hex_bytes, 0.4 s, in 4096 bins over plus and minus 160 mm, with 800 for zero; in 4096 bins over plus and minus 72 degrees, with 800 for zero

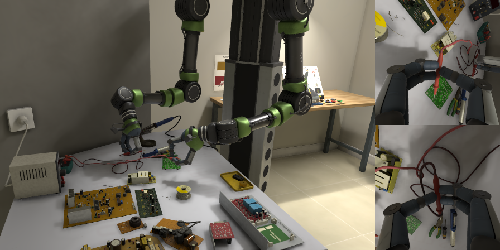R -220 491 1076, -4 100 -9, -69 4 72, 3, tips 0 -9 127, 12 10 130, -12 11 130. L -49 466 980, -68 72 -12, -66 -54 52, 1, tips 0 11 128, 12 -6 129, -12 -8 129. Base. Camera 543, 1 31 95, 100 -2 0

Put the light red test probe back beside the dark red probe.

7D87F28597E47CE7E9FFF800800800800800800800800800800800800800800800FFF800800800800800800800800800800800800
